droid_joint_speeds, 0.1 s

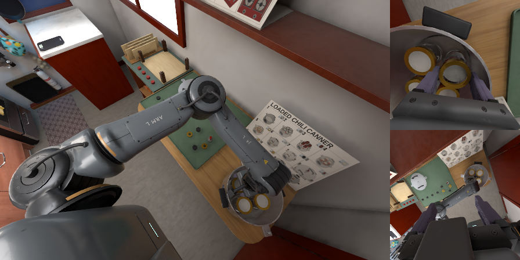R joints 153 1 -138 52 74 110 -53, 450 -13 746, 16 11 -98, -31 -94 -16, 94. L joints 92 -3 -113 91 -67 1 157, 393 -64 123, 0 0 -100, 47 89 0, 71. Torso joints 767. Base. Head 47 63. Camera 203 46 791, 31 33 -89, 73 -68 0

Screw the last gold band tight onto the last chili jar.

[0.00, 0.00, 0.00, 0.01, 0.00, 0.00, 0.00, 0.00, -0.10, -0.04, -0.06, -0.08, 0.06, -0.07, -0.04, 0.35, 0.000, 0.000, 0.000, 0.00, 0.00, 0.00]
